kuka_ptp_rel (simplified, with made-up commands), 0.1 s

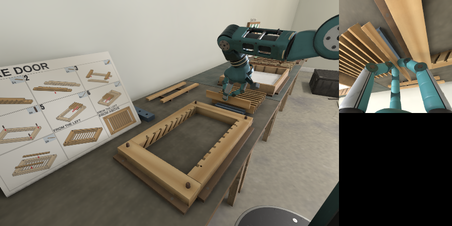R joints 37 12 83 -32 -109 -38, 339 -288 77, 16 -29 -95, 99 3 15, 2, tips 0 -7 151, 12 7 152, -6 3 150. Torso joints 835. Base. Camera 475 393 357, 15 -86 -48, -99 -16 -2

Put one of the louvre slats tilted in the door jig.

PTP_REL {A1 0.20, A2 0.54, A3 0.54, A4 3.91, A5 -0.91, A6 -0.91}
GRIP(0.0)
